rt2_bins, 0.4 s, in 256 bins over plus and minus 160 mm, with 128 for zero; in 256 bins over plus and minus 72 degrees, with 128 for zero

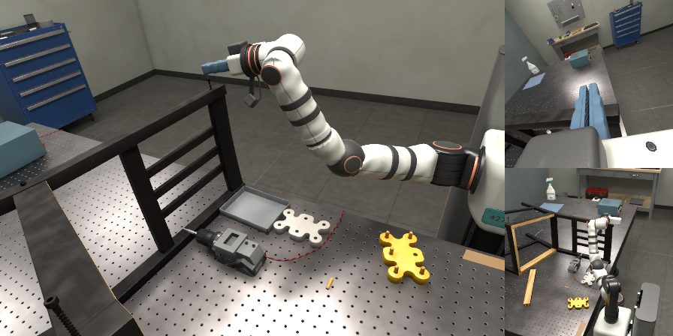R 257 -700 381, 6 -98 -20, -100 -5 -4, 3. Camera 876 -182 627, -68 -47 -56, -51 86 -10

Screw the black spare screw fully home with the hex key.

0 127 127 134 128 126 140 255
